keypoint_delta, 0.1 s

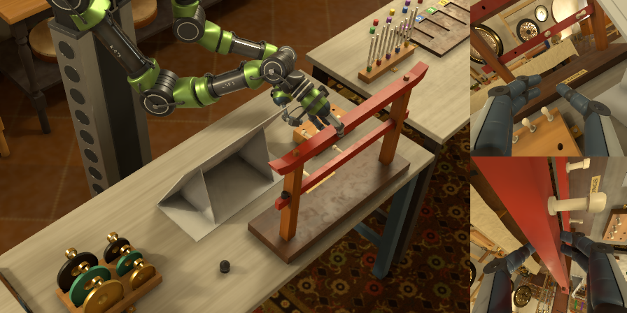R 272 1220 1260, 54 84 -1, -51 33 79, 31, tips 0 -24 145, 12 24 146, -12 24 146. L 233 1439 1550, 50 8 -86, -75 54 -38, 24, tips 0 21 145, 12 -20 147, -12 -20 146. Base. Camera 1587, 1 72 69, 100 -1 0

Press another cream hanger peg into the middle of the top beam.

R500500500493505511508495488t500520493i500485495m500484496 L462527508547497524544518546i500500500m500500500 B500500500
